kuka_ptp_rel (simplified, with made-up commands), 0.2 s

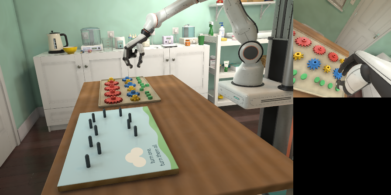R joints 33 20 95 14 39 -48, 653 -297 109, -1 0 -100, 98 -18 -1, 26, tips 22 43 176, 33 90 178, 9 91 177, -14 57 94, -30 55 85. Torso joints 358. Base. Camera 813 1089 348, -15 -94 -31, -98 18 -5

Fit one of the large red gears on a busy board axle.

PTP_REL {A1 -2.57, A2 3.65, A3 -5.26, A4 -4.26, A5 0.65, A6 6.28}
GRIP(29.7)
